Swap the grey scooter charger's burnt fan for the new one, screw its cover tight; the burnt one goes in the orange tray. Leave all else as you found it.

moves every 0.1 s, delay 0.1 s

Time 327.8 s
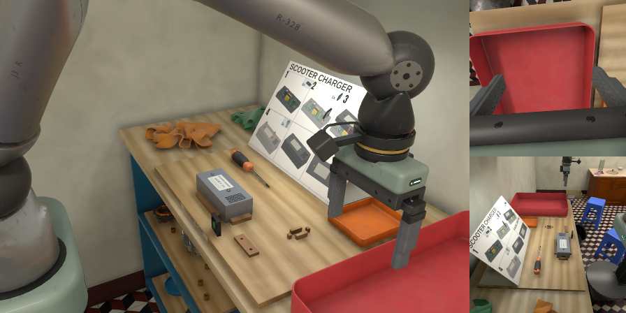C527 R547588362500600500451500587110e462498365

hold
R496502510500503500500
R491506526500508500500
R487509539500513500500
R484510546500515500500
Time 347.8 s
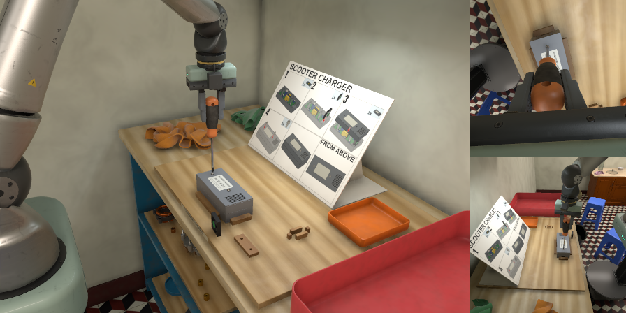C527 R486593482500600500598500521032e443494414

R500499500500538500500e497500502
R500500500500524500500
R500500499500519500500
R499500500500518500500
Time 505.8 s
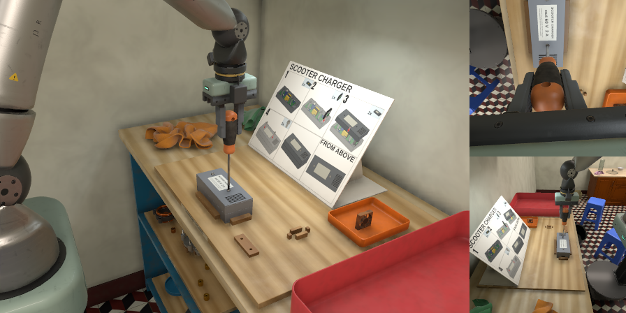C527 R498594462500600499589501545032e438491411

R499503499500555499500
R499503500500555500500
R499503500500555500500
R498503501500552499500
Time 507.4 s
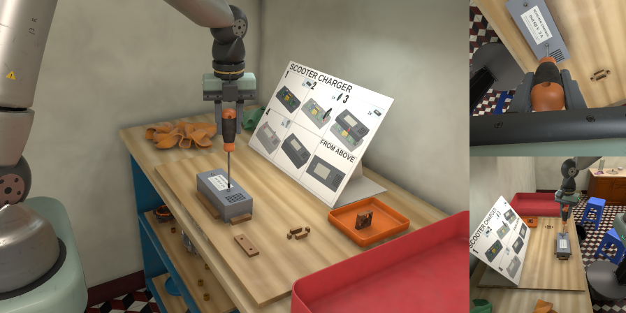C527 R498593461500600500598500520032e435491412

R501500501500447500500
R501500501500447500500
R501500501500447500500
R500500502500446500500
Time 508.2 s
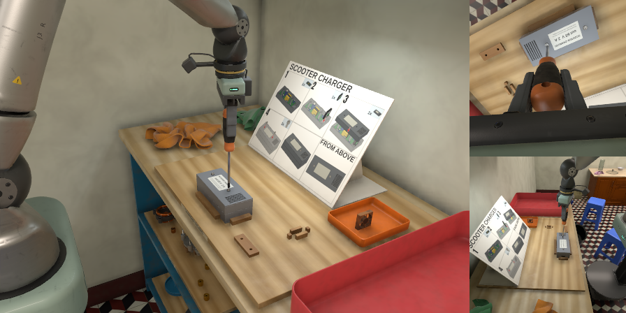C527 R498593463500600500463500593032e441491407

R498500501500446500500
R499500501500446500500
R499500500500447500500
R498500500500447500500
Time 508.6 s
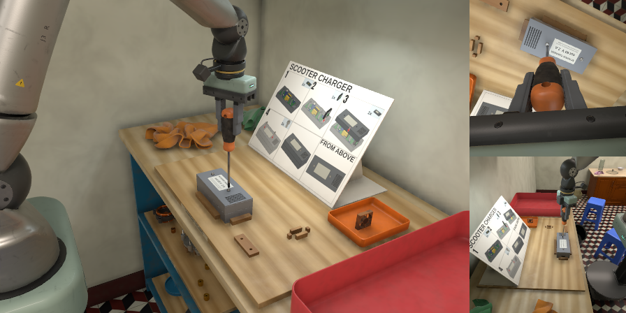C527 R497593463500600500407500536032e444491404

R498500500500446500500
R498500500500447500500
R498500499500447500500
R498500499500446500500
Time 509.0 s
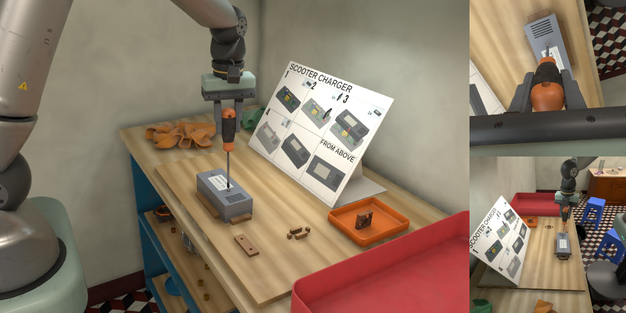C527 R497593463500600500410500456032e446491401

R499500499500446500500
R500500499500447500500
R500500498500447500500
R500500498500447500500
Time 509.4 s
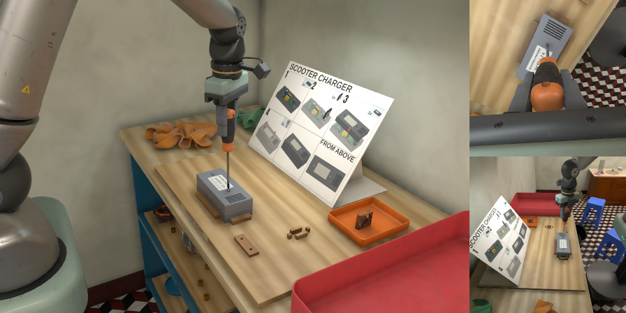C527 R496593462500600499472499404032e449492398

R500500499501447500500
R500500499501447500500
R501500498500446500500
R501500498500450500500
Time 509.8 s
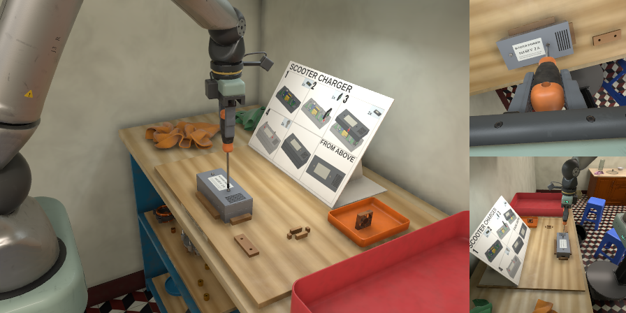C527 R496593462500600500542500409032e452492395

R501499499500469500500
hold
R500500501
R500500500500500500500
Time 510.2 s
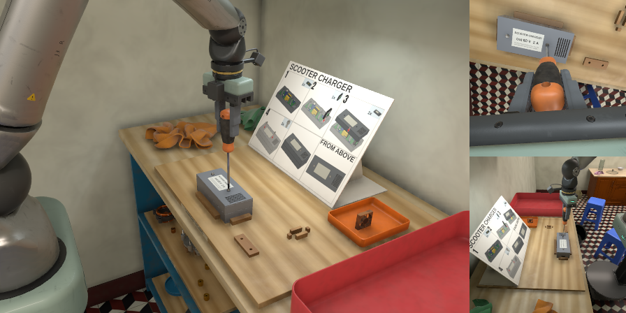C527 R497593462500600500573500431032e454493393

R500500500
hold
R500504500
R499507500500504500500
R499505501500523500500
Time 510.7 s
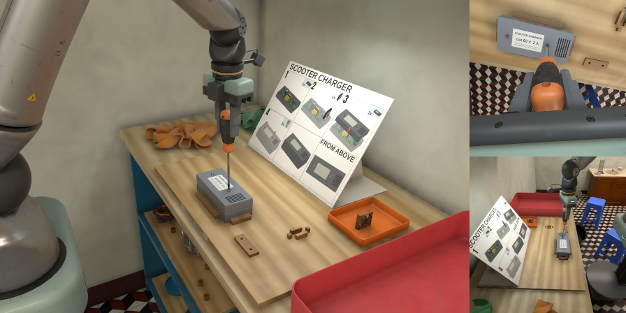C527 R497594462500600500572500431032e455493393

R499504501500544500500
R499504502500553500500
R499504502500555500500
R499504502500555500500
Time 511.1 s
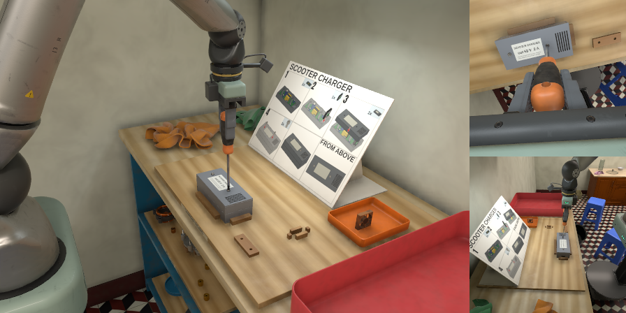C527 R496594462500600500526500403032e452493396

R500504502501555500500
R500504502501555500500
R501503502501555500500
R501503502501555500500
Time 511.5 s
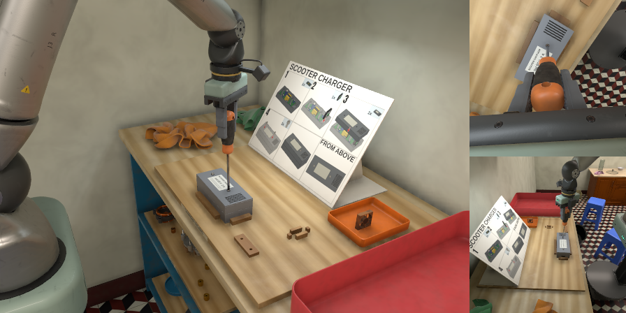C527 R496594463501600500437500422032e447492401

R501504502501555500500
R501503502501555500500
R502503501501555500500
R502503501501555500500
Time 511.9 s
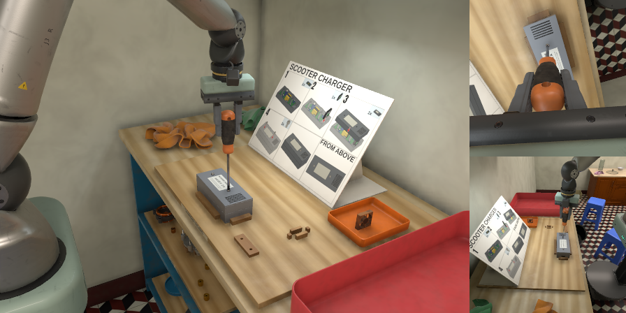C527 R497594463501600499401500485032e445491403

R502503501501555500500
R502503500501555500500
R502503500501555500500
R501503499501555500500
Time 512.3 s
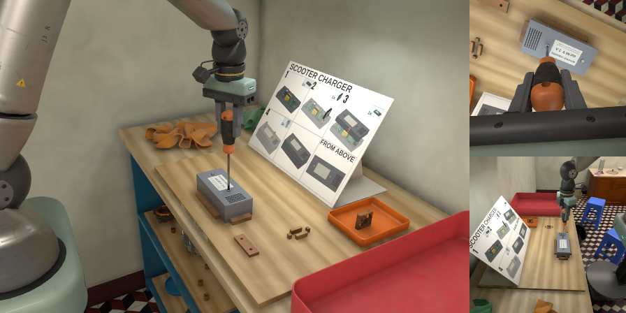C527 R498594463500600499429500571032e443492407

R501503499501555499500
R500503499501555499500
R501503499500556500500
R501503499500555500500
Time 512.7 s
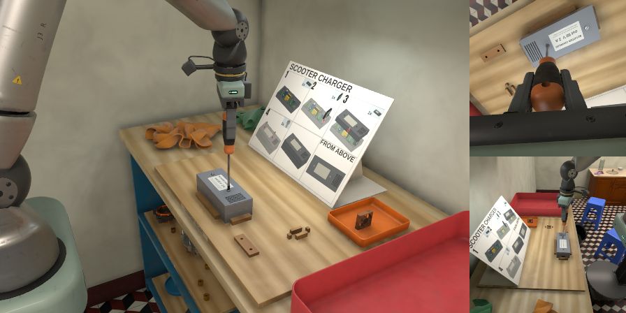C527 R498594462500600500495500600032e440491409

R500503499501555499500
R499503499501555499500
R499503499500555499500
R499503500500555500500
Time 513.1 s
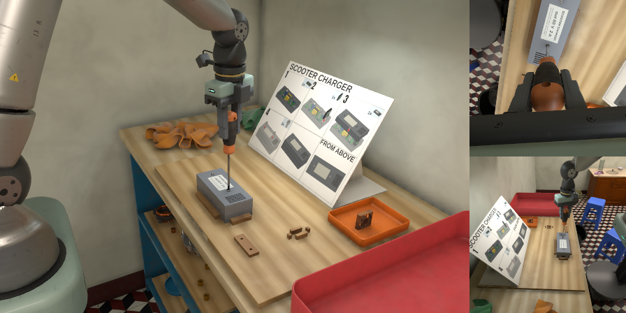C527 R498594462500600500571500571032e438491411

R499503499500555500500
R499503500500555500500
R498503500500555499500
R498503500500555499500
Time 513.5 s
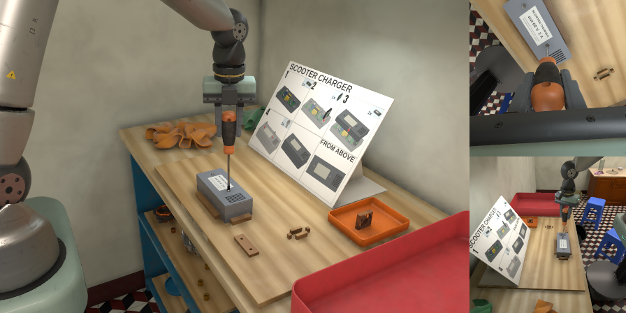C527 R497594461499600500600501495032e435492414

R499503501500552500500
R500503501500532500500
R499503500500511500500
hold
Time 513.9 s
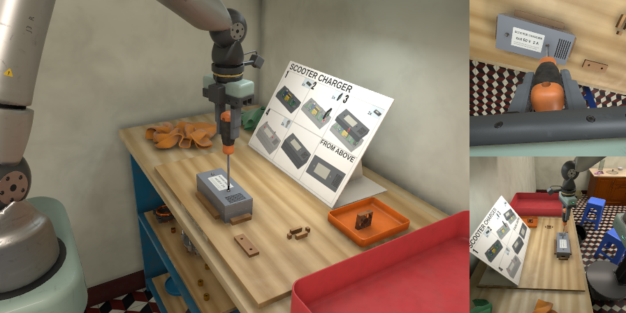C527 R497594462500600500574500433032e432492417

R500503500
hold
R500499500500495500500
R500495500500486500500
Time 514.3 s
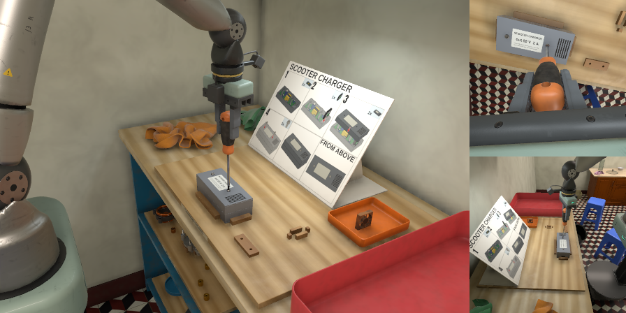C527 R497594462500600500574500432032e432492417

R501494499500470500500
R502497499500455500500
R502500500500448500500
R502500501500447500500
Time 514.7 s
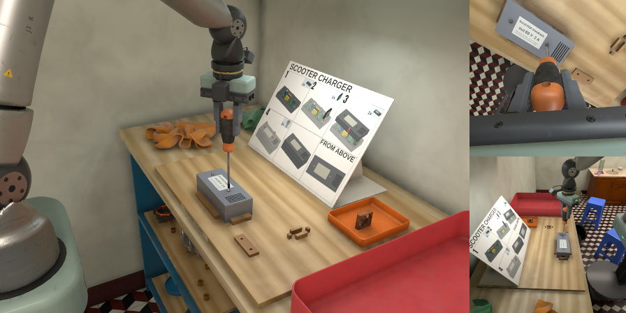C527 R497593461500600500595500469032e433491414

R501499501501447500500
R501500500500447500500
R501500501500447500500
R502500502500447500500
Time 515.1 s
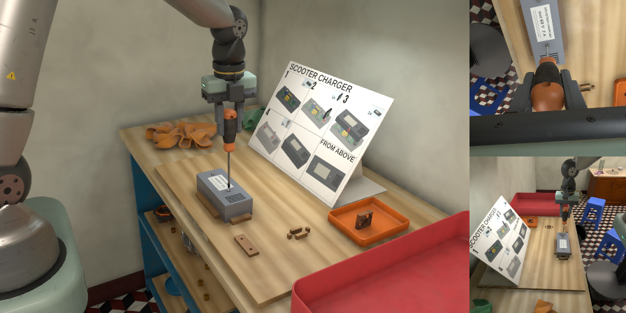C527 R498593462500600500587500549032e436491411

R501500501500447500500
R500500501500446500500
R500500502500446500500
R500500501500447500500
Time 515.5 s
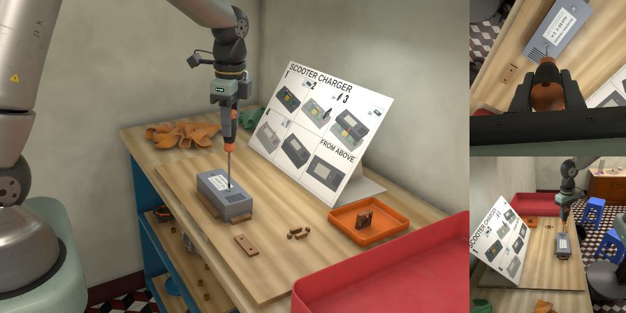C527 R498593462500600500513500599032e439491409

R499500501499447500500
R499500501499447500500
R499500502500447500500
R499500501500447500500
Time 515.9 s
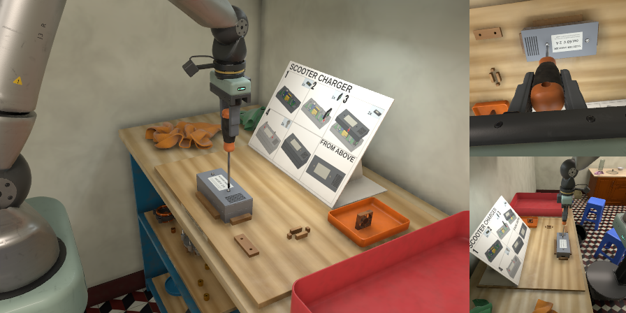C527 R498593463500600500444500583032e441491407

R498500500500446500500
R498500500500446500500
R498500500500447500500
R498500500500447500500
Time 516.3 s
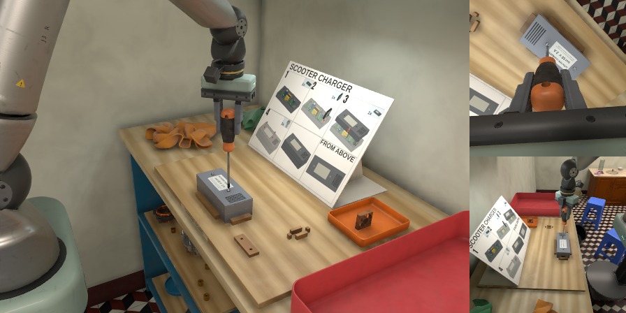C527 R497593463500600500401500516032e444491404

R499500499500447500500
R499500499500447500500
R499500499500446500500
R499500498500446500500
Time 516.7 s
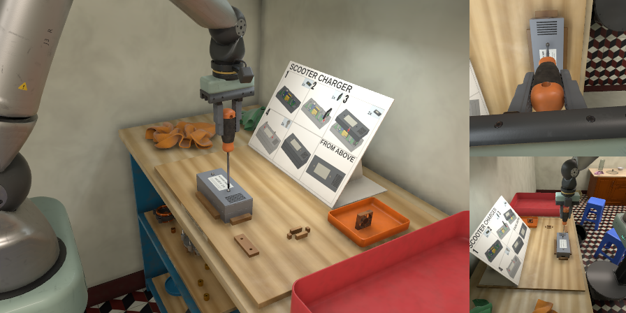C527 R496593463500600500428500431032e447491400

R499500498500447500500
R500500499500447500500
R501500499500447500500
R501500498500446500500
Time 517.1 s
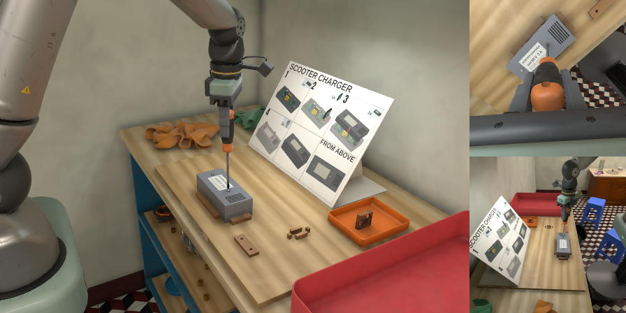C527 R496593462500600500502500400032e450492397

R501500498500446500500
R501500499500450500500
R501500500501470500500
R500499500501490500500
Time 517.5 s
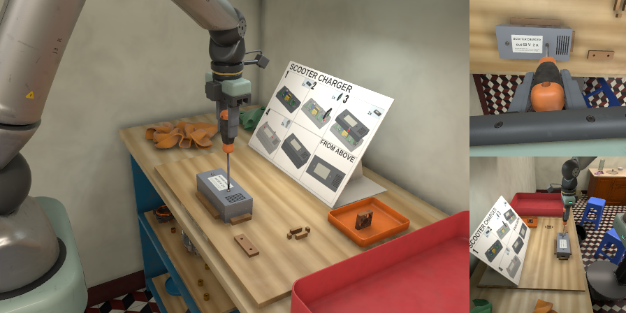C527 R497593462500600500566500425032e453493394

hold
hold
R500504499
R499507499499504500500
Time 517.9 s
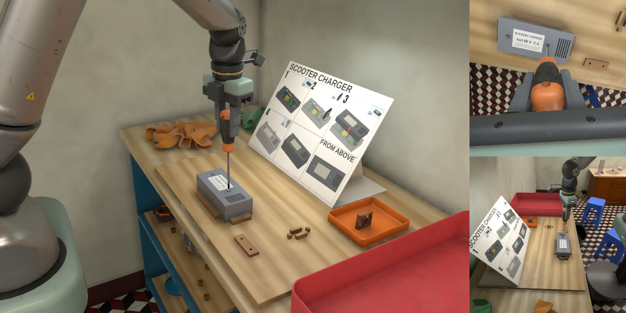C527 R497593462500600501573500431032e453493394

R499505500499522500500
R499504500500541500500
R499504501500550500500
R499504501500552500500
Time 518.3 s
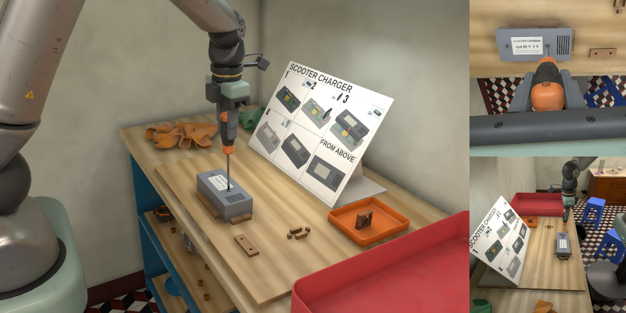C527 R496594462500600500538500408032e451492396

R499504502500553501500
R500504502500553501500
R500504502500553501500
R500504502500553500500
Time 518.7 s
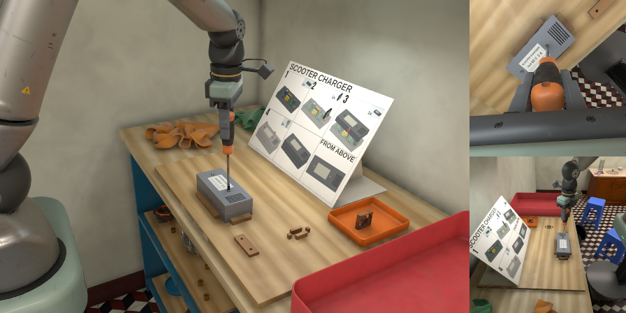C527 R496594462500600500470500405032e449492399

R501504502500553500500
R501504502500554500500
R501504501501554500500
R501504501501551500500
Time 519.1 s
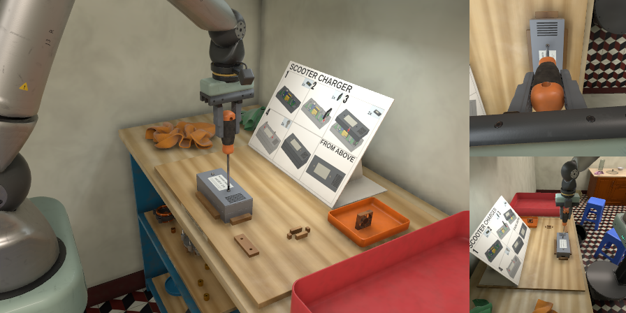C527 R497595463500600499411500454032e446492403

R501504501501533501500
R501504500500513501500
hold
hold
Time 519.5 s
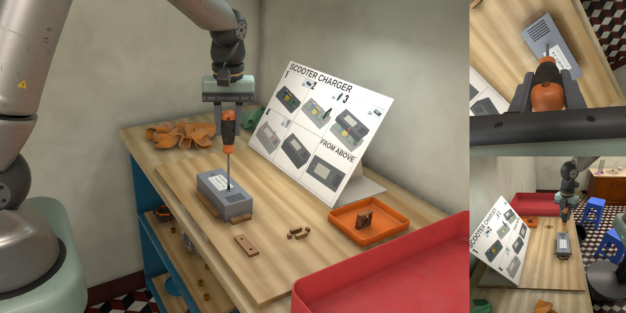C527 R497595463500600500400500498032e445492404

R500503500500495500500
R499502500500489500500
R499497500500491500500
R500492500500498500500
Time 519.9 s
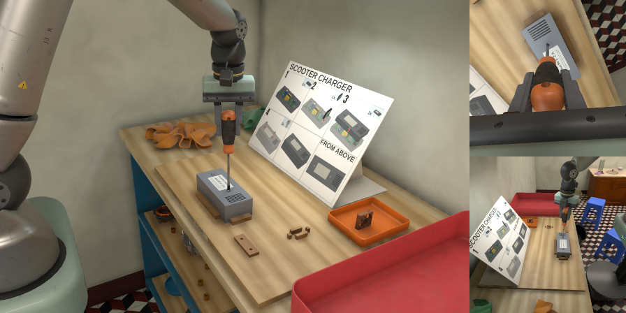C527 R497595463500600500401500490032e445492404

R504487502500510500500
R508487505500522500500
R511492510500532500500
R513497511500539500500
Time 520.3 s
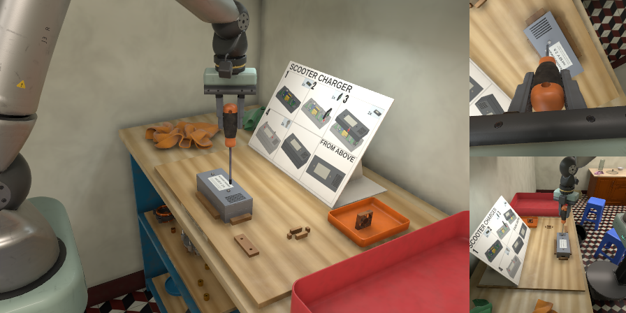C527 R499590464500600500400500504032e444491404

R515500512500542500500
R515500512500542500500
R514500512500542500500
R514500511500542500500
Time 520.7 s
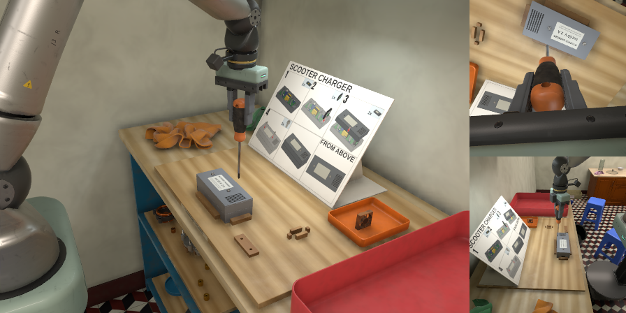C527 R506589471500600500426500568032e448495412

R515500512501542500500
R515500512500542500500
R514500511500542500500
R514500512500542499500
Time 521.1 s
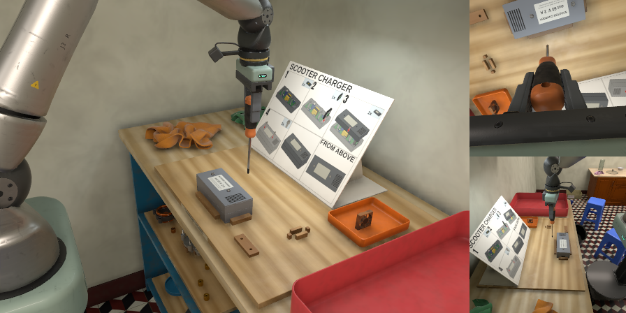C527 R512589476499600500483500598032e450500419

R515500511500542499500
R515500512500542500500
R515501512500542500500
R514505512500542499500
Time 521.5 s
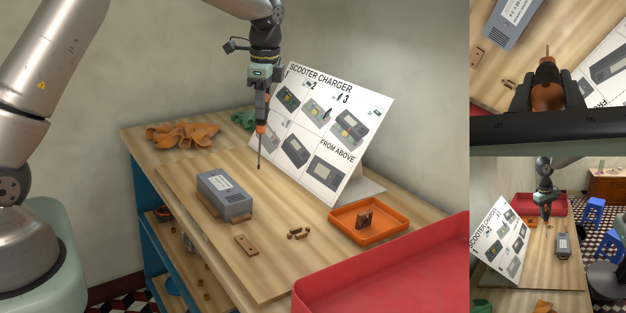C527 R518589480500600500539500592032e452504425

R513515511500540499500
R512525509501535500500
R508532505501521500500
R503532501
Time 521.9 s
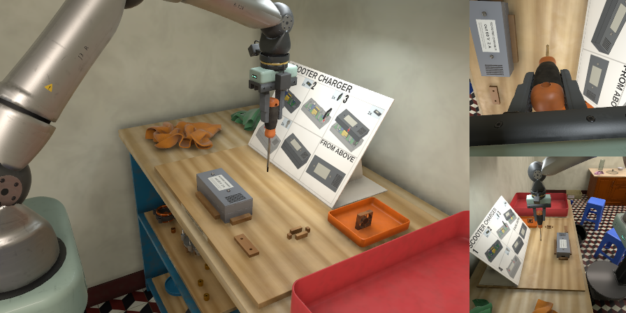C527 R523596485500600500584500554032e454511433

R500525500500501500500
R499517500
R500509500
R500503500
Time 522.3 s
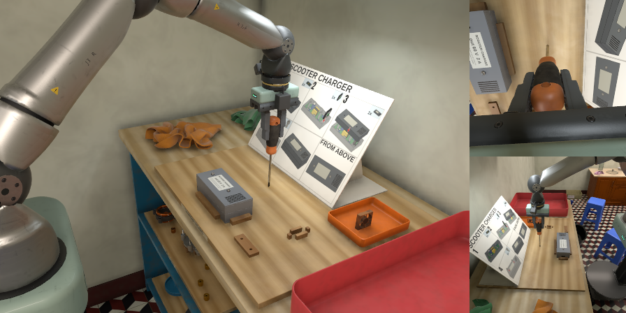C527 R524607486500600500587500549032e456515435

hold
hold
R496502507500500500507
R491503515
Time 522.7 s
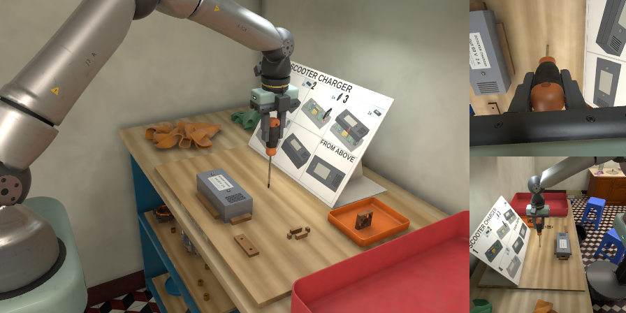C527 R524607487500600500587500548032e456516436

R486505522
R485508527
R483512531
R482517533
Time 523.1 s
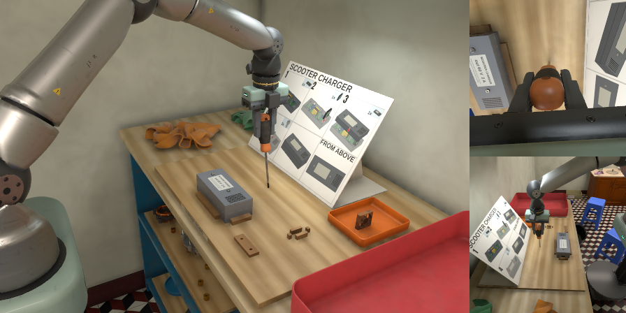C527 R518609496500600500587500548032e454518440

R482522532
R483526531
R484530529
R486533526
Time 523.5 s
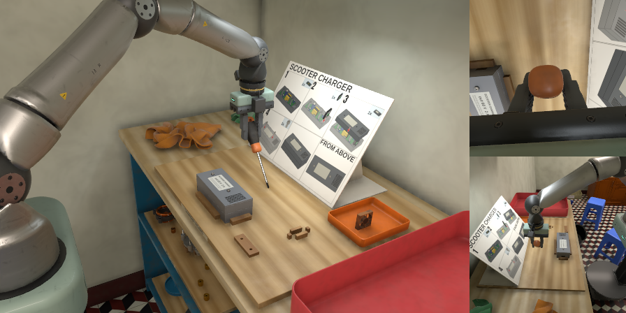C527 R510620511500600499588500548032e452529450

R487535523
R490535519
R493533514
R495531510
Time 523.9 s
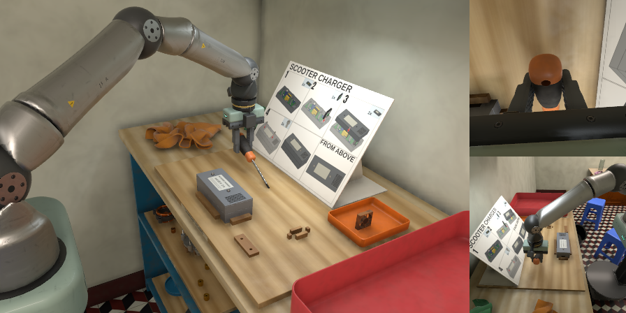C527 R505634519500600499587501549032e452537455

R496526506
R498520503
R499510501
hold
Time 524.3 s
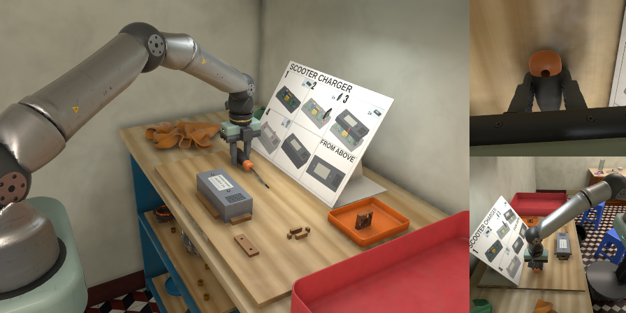C527 R504644521500600500587500549032e453545458

hold
R501500500500500500516
hold
R500500500
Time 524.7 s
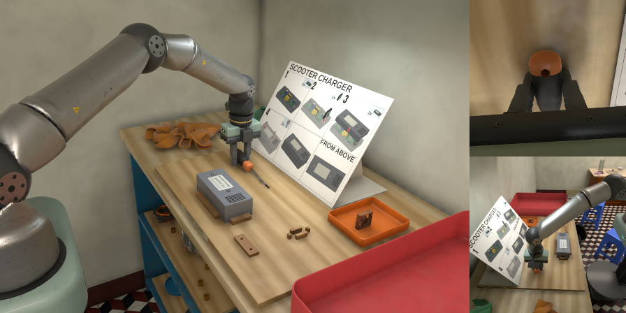C527 R504644521500600500587500549045e453545458

hold
R500497500
R500484500
R499469499500500500540
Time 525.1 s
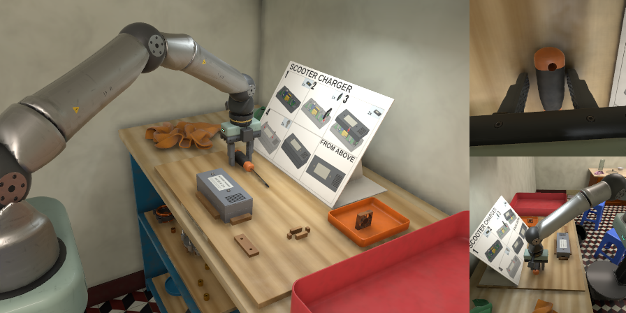C527 R504641521500600500587500549048e453544458

R495459494500500500540
R492456488500500500533
R489456483
R486460481
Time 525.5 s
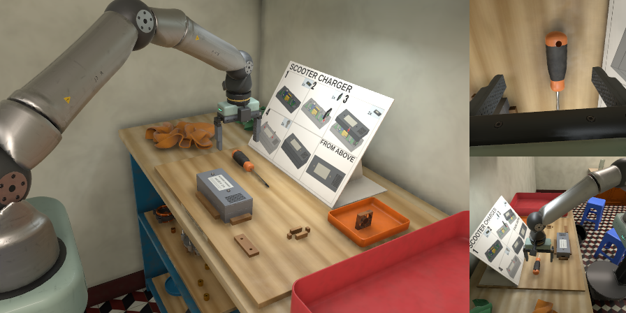C527 R501622517500600500587500549110e448528452

R487468484
R491476488
R496487493
hold
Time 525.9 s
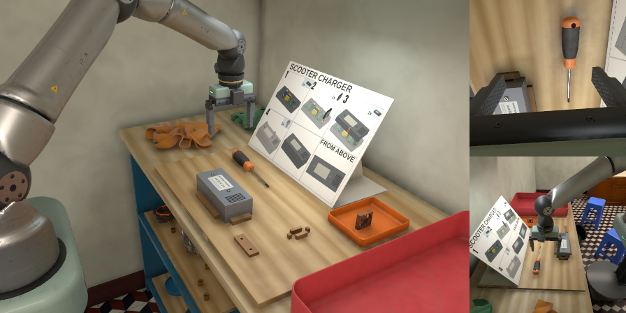C527 R497612511500600501587500549110e444519447

hold
hold
hold
hold
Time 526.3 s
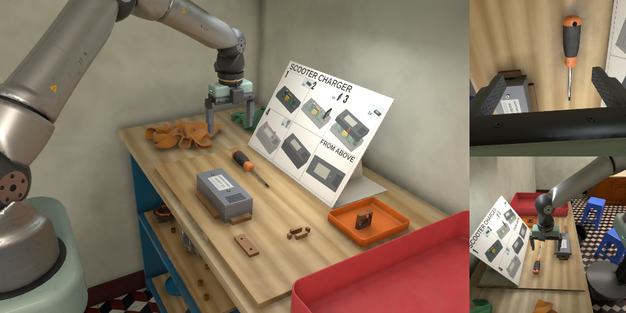C527 R497612511500600500587500549110e443518447

hold
hold
hold
hold
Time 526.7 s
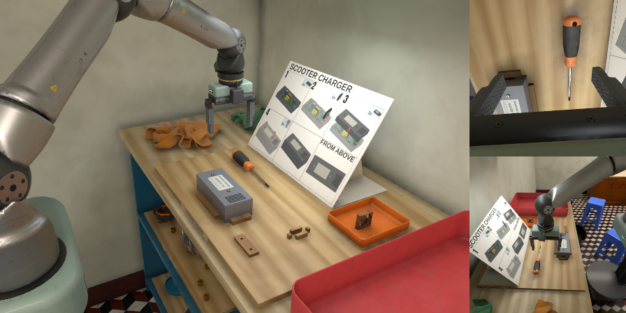C527 R497612511500600500587500549110e443518447

hold
hold
hold
hold
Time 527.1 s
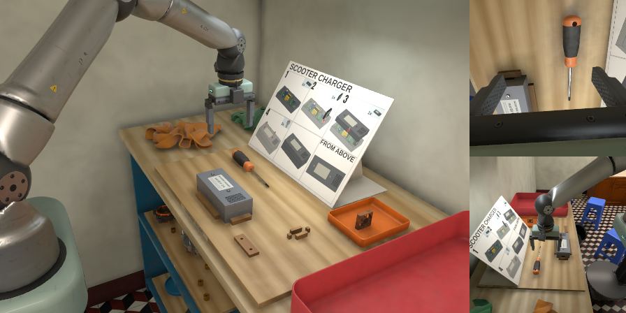C527 R497612511500600500587500549110e443518447

done
